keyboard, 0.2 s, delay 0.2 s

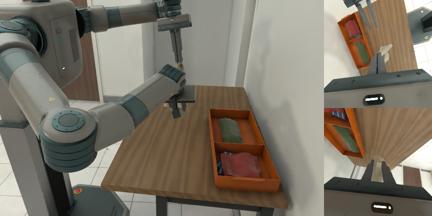R 62 430 859, 15 70 70, -99 7 14, 28. L 67 283 1009, 14 97 -20, -94 19 30, 2. Base. Camera 625, 0 45 89, 100 1 0

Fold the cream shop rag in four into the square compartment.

R> a2 f1 w7 i3 L> r3 e8 x2
